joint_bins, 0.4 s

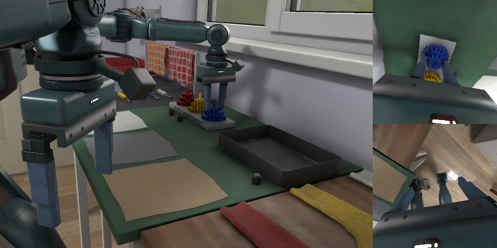R joints 89 39 -81 127 -86 97 -92, 334 -113 130, 0 0 -100, 0 -100 0, 110. L joints 48 85 -50 87 87 -88 -49, 393 552 62, 0 0 -100, -77 -64 0, 38. Torso joints 265. Base. Camera 530 -422 327, -21 92 -32, 97 23 3

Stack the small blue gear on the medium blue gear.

128 128 128 128 128 128 128 255 128 128 128 128 128 128 128 120 128 128 128 128
